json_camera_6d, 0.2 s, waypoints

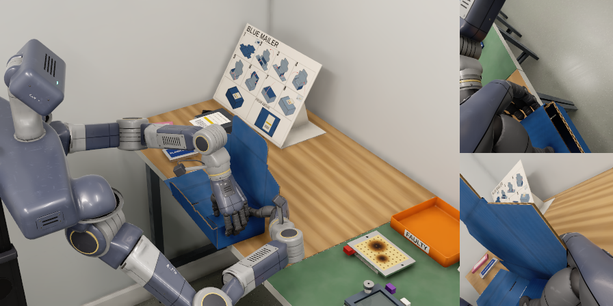R 67 136 1912, -73 -14 67, 66 -40 64, 47, tips 15 16 124, 21 78 125, 4 78 125, -13 78 122, -27 80 109. L -17 184 1872, -4 67 74, -49 -66 57, 54, tips 15 -11 124, 21 -80 125, 4 -80 125, -12 -81 122, -28 -83 109. Base. Camera 1221, 0 -85 -53
{"right": {"position": [0.067, 0.136, 1.912], "rotation": [-0.180, -0.906, -0.382, 0.660, -0.399, 0.637], "gripper": 0.047, "thumb": [0.015, 0.016, 0.124], "index": [0.021, 0.078, 0.125], "middle": [0.004, 0.078, 0.125], "ring": [-0.013, 0.078, 0.122], "little": [-0.027, 0.080, 0.109]}, "left": {"position": [-0.017, 0.184, 1.872], "rotation": [-0.872, 0.334, -0.356, -0.487, -0.660, 0.572], "gripper": 0.054, "thumb": [0.015, -0.011, 0.124], "index": [0.021, -0.080, 0.125], "middle": [0.004, -0.080, 0.125], "ring": [-0.012, -0.081, 0.122], "little": [-0.028, -0.083, 0.109]}, "base": [0.000, 0.000, 0.000]}

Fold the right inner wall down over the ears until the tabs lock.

{"right": {"position": [0.067, 0.136, 1.912], "rotation": [-0.180, -0.906, -0.384, 0.661, -0.400, 0.635], "gripper": 0.047, "thumb": [0.015, 0.016, 0.124], "index": [0.021, 0.078, 0.126], "middle": [0.004, 0.078, 0.125], "ring": [-0.013, 0.078, 0.121], "little": [-0.027, 0.080, 0.109]}, "left": {"position": [-0.017, 0.189, 1.877], "rotation": [-0.875, 0.330, -0.355, -0.484, -0.555, 0.676], "gripper": 0.053, "thumb": [0.015, -0.013, 0.124], "index": [0.021, -0.081, 0.126], "middle": [0.003, -0.080, 0.125], "ring": [-0.013, -0.081, 0.122], "little": [-0.027, -0.083, 0.109]}, "base": [0.000, 0.000, 0.000]}
